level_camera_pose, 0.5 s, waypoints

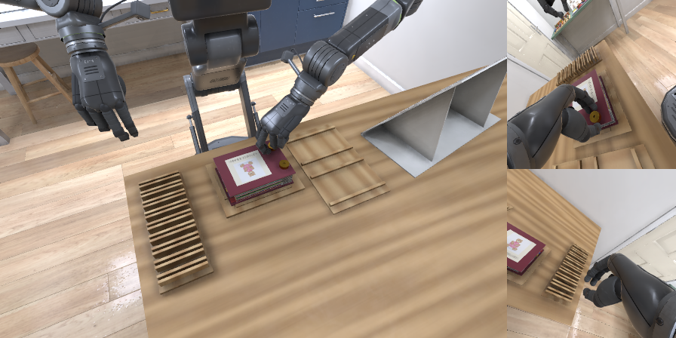R -245 358 384, 0 100 0, 32 0 -95, 10, tips 15 34 124, 24 59 125, 7 59 125, -10 40 66, -22 39 60. L 49 494 469, -1 100 0, 85 1 53, 27, tips 15 -26 124, 24 -67 125, 6 -68 126, -9 -39 62, -21 -39 56. Base. Camera 556, 0 79 62, 100 0 0
R439590346500600500532500405010t500500500i500500500m500500500r500500500l500500500 L512624367499600500585501553027t500500500i500500500m500500500r500500500l500500500 B500500500

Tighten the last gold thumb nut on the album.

Rt501500500m500501500l500499499 L512624367500600499526501597027r500499503l501501503
